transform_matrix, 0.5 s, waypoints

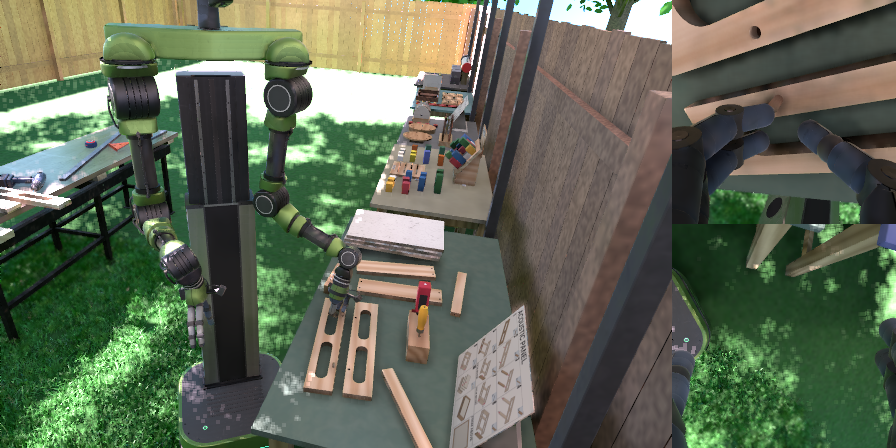R 422 -96 989, 33 10 -94, 91 -27 30, 126, tips 0 -75 146, 12 74 147, -12 74 147. L 229 378 826, -24 12 -96, 65 -72 -25, 18, tips 0 19 146, 12 -15 144, -12 -17 147. Base. Camera 1468 -78 1867, -84 29 -46, 30 95 6
right matrix: 0.229 0.915 0.333 0.422 0.957 -0.275 0.096 -0.096 0.180 0.296 -0.938 0.989; gripper: 0.126; thumb: 0.000 -0.075 0.146; index: 0.012 0.074 0.147; middle: -0.012 0.074 0.147
left matrix: 0.723 0.646 -0.245 0.229 0.683 -0.721 0.117 0.378 -0.101 -0.252 -0.962 0.826; gripper: 0.018; thumb: 0.000 0.019 0.146; index: 0.012 -0.015 0.144; middle: -0.012 -0.017 0.147
base: 0.000 0.000 0.000

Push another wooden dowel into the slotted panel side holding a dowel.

right matrix: 0.230 0.916 0.329 0.425 0.957 -0.274 0.093 -0.092 0.175 0.294 -0.940 0.989
left matrix: 0.762 0.594 -0.258 0.245 0.632 -0.769 0.095 0.368 -0.142 -0.235 -0.962 0.874; gripper: 0.056; thumb: 0.000 0.036 0.146; index: 0.012 -0.038 0.148; middle: -0.012 -0.034 0.147
